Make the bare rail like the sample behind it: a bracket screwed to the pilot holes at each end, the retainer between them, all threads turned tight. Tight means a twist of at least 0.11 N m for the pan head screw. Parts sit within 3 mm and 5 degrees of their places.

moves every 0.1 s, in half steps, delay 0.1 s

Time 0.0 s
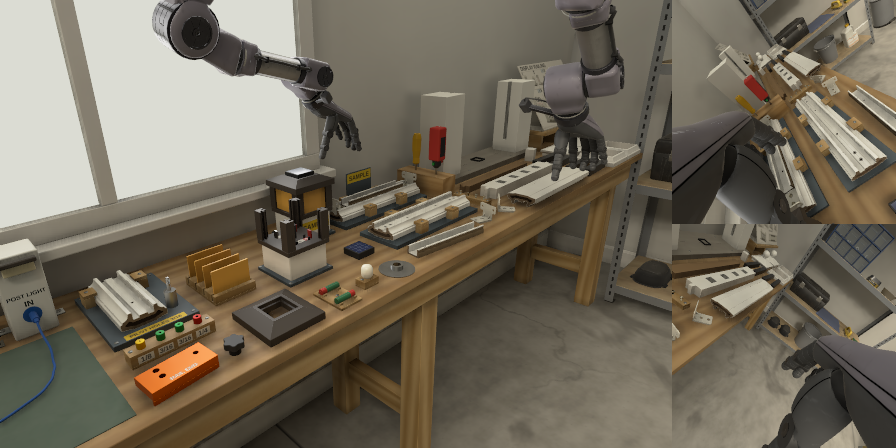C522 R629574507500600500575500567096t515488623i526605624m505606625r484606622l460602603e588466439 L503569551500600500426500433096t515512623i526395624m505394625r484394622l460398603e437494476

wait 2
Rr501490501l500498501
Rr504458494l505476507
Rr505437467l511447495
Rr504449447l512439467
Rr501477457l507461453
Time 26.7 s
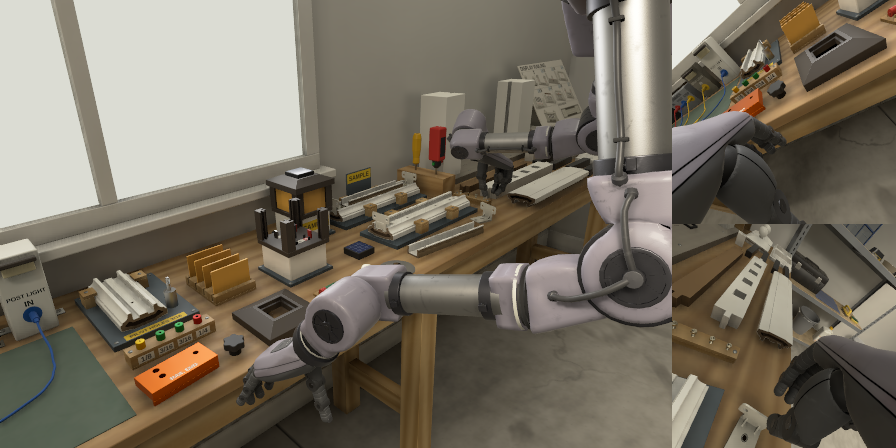C522 R609607572500600500591500541019t515530624i522564625m505564625r489540566l473538559e642551502 L481628393500600500584500446096t515512623i526395624m505394625r484394622l460398603e571553350

R498500500500500500500
R500502500
R498516500
R498532500500496500500
R496542500
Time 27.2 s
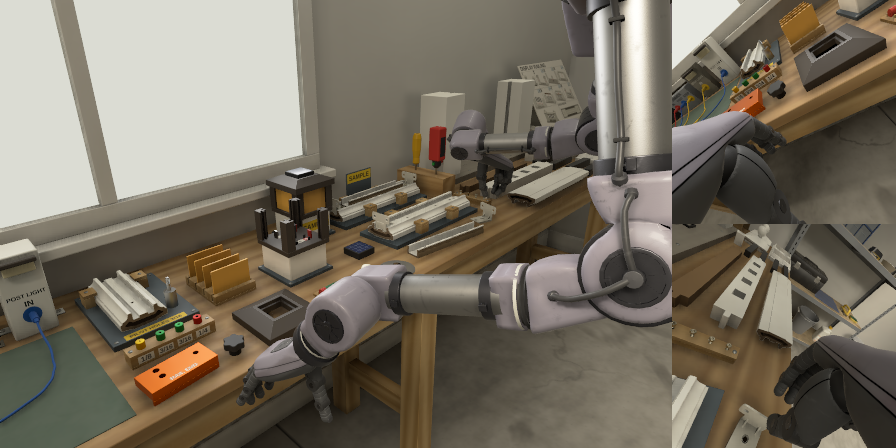C522 R609609572500600500591500541019t515530624i522564625m505564625r489540566l473538559e640551501 L481628393500600500584500446096t515512623i526395624m505394625r484394622l460398603e571553350

R498544500
R500538500
R500528500
R500516500
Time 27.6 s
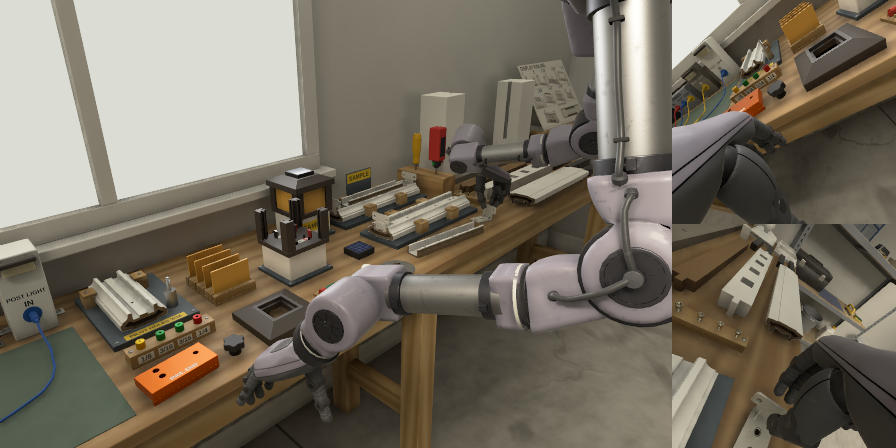C522 R609618572500600500591500542019t515530624i522564625m505564625r489540566l473538559e637552500 L480627393500600500584500446096t515512623i526395624m505394625r484394622l460398603e571553350

hold
hold
hold
Rt500504500i500498500m500497500
Rt500505500i500496500m500495500
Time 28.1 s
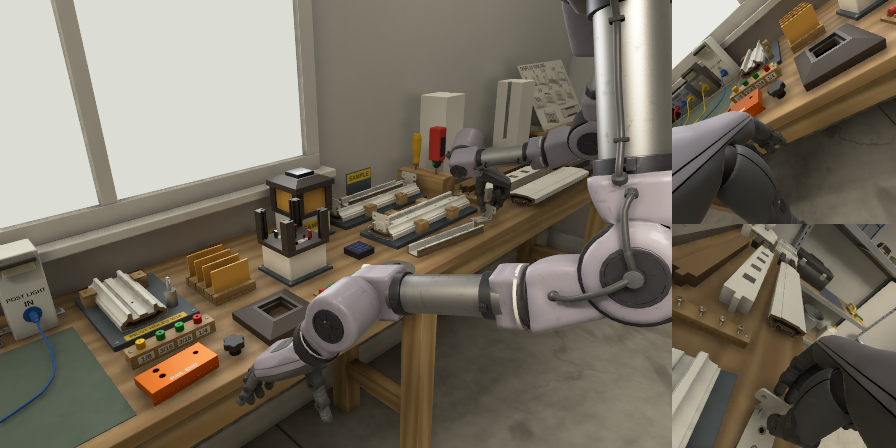C522 R609619572500600500591500542018t515530624i522564625m505564625r489540566l473538559e637552499 L480627393500600500584500446096t515512623i526395624m505394625r484394622l460398603e571553350

Rt500505500
Rt500505500i500496500m500495500
Rt500504500i500496500m500495500
Rt500504500i500496500m500495500
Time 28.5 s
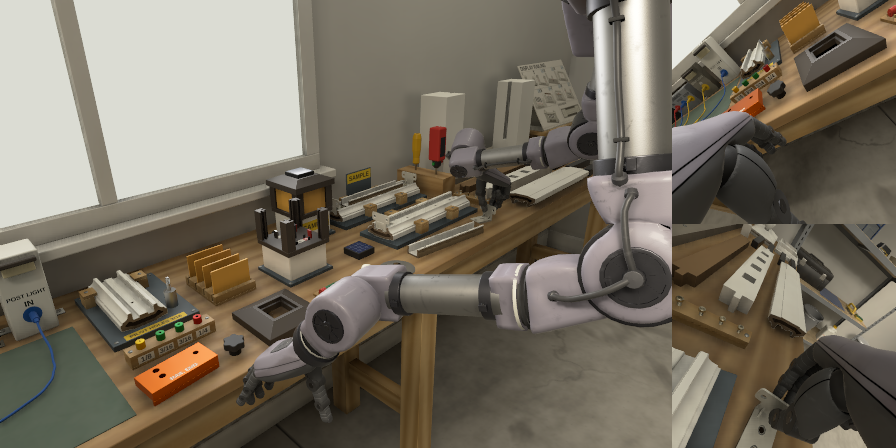C522 R609619572500600500591500542006t515537624i522559625m505557625r489540566l473538559e637552499 L480627393500600500584500446096t515512623i526395624m505394625r484394622l460398603e571553350

Rt500504500i500496500m500495500
Rt500505500i500496500m500495500
Rt500500499i500496500m500498500
Rt500499499i500495500m500500499
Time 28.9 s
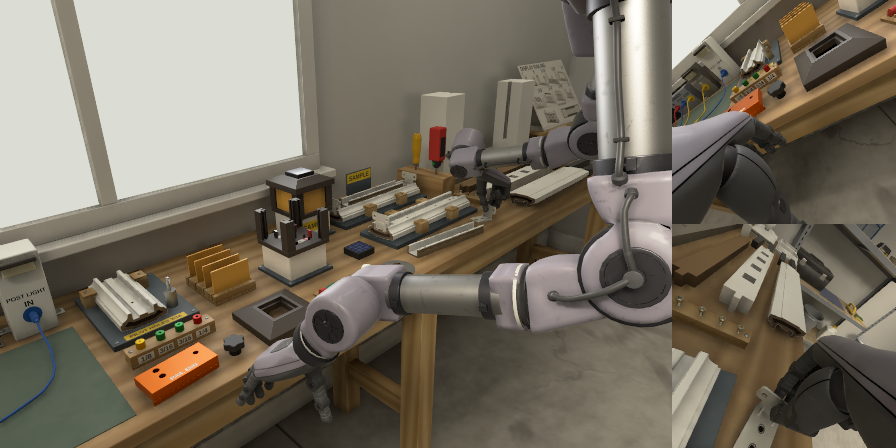C522 R609619572500600500591500542000t515539625i521555625m505553626r489540566l473538559e637552500 L480627393500600500584500446096t515512623i526395624m505394625r484394622l460398603e571553350

Rt500506498i500499499m500498498
Rt501512497i500498499m500495498r500500498l500500498
Rt502517495i500497498m500493498r500500497
Ri500494497m500493497l500500497
